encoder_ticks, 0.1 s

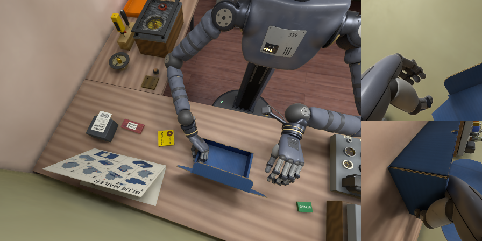R joints 22 44 -39 98 63 -32 -83, 584 -192 35, 76 -4 -64, 2 100 -4, 4, tips 14 38 123, 20 57 125, 4 57 124, -13 57 122, -28 56 109. L joints 51 34 -65 123 -19 -74 81, 594 67 294, 76 -17 -62, -64 -8 -76, 37, tips 15 -21 124, 21 -73 125, 4 -73 125, -12 -73 122, -27 -75 109. Torso joints 724. Base. Camera 735 -115 929, -33 -23 -91, -34 93 -11
2293,2548,1601,3160,2759,1686,1100,4,14,38,123,20,57,125,4,57,124,-13,57,122,-28,56,109,2629,2434,1310,3445,1827,1203,2973,37,15,-21,124,21,-73,125,4,-73,125,-12,-73,122,-27,-75,109,724,0,0,2048

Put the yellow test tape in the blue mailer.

2285,2554,1603,3166,2763,1694,1098,0,17,66,110,20,40,118,4,51,121,-12,52,120,-27,54,109,2629,2431,1309,3453,1824,1194,2969,37,15,-20,124,21,-73,125,4,-73,125,-13,-74,122,-27,-76,109,723,19,0,2058
